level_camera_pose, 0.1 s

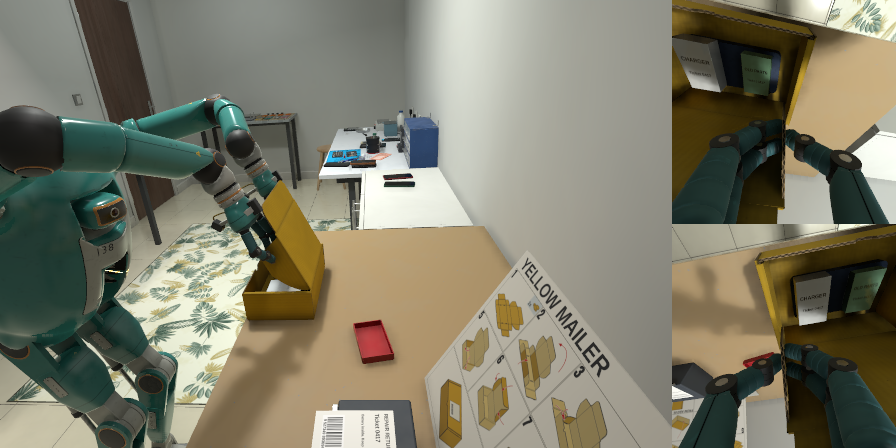R -171 395 761, 44 90 -3, 18 -5 98, 0, tips 0 -7 142, 12 7 145, -12 7 145. L -154 394 976, 44 90 -2, -4 5 100, 0, tips 0 7 143, 12 -8 145, -12 -7 145. Base. Camera 1357, -3 39 92, 100 7 0
R457599440544590497518495598000t500500500i500500500m500500500 L462599494544590498496505600000t500500500i500500500m500500500 B500500500

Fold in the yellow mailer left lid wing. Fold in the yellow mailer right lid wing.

R454603440557582495514496599000t500522487i500485493m500480489 L458602494557582497500504600000t500478486i500517491m500518490
